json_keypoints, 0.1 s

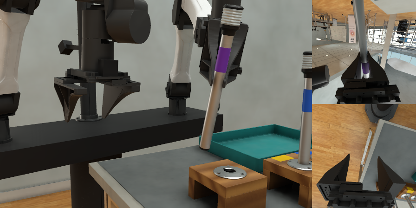R 350 -188 139, -5 -3 -100, 0 100 -3, 75. L 559 -44 211, 66 -73 -18, 71 68 -16, 18. Camera 918 -444 260, -79 59 -16, 60 80 0
{"right": {"points": [356.2, -184.4, 258.9, 350.4, -235.8, 140.6, 350.2, -140.8, 137.6]}, "left": {"points": [480.1, 43.9, 233.6, 572.6, -30.6, 208.5, 545.7, -56.5, 214.5]}}

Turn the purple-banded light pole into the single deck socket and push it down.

{"right": {"points": [356.2, -184.5, 258.9, 350.4, -235.9, 140.6, 350.3, -140.9, 137.6]}, "left": {"points": [490.9, 47.0, 229.0, 577.6, -35.9, 214.2, 556.4, -53.8, 216.7]}}
